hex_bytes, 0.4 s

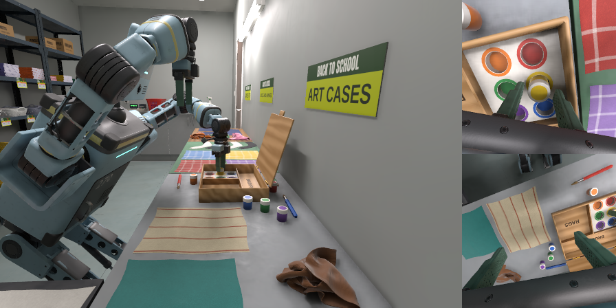R -148 20 790, 0 100 0, 4 0 100, 110. L -45 344 1137, 0 100 0, 37 0 93, 48. Base. Camera 398, 0 23 97, 100 -2 0

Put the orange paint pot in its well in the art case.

8008008008008008000008B36E65FE7F381470890D800800800
